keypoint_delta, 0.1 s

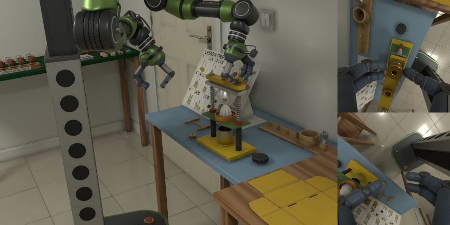R -79 452 1383, 0 100 0, -98 0 21, 42, tips 0 -30 130, 12 29 131, -12 29 131. L 218 445 1376, 13 99 10, -76 16 -63, 31, tips 0 25 129, 12 -23 130, -12 -23 130. Base. Camera 732, -2 37 93, 100 7 0

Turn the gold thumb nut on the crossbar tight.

R500500500500500500500500500t500500500i500500500m500500500 L508500495508499498450501524t500500500i500500500m500500500 B500500500
